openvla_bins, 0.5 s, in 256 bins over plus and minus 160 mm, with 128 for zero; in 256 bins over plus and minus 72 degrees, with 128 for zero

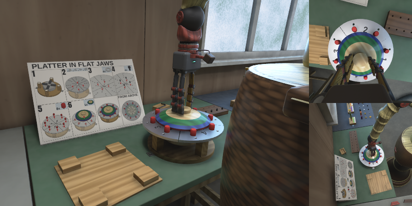R 100 8 714, -3 95 30, 70 -20 69, 51. Camera 1202, 3 -95 -32

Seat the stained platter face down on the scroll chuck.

128 133 130 128 128 128 89
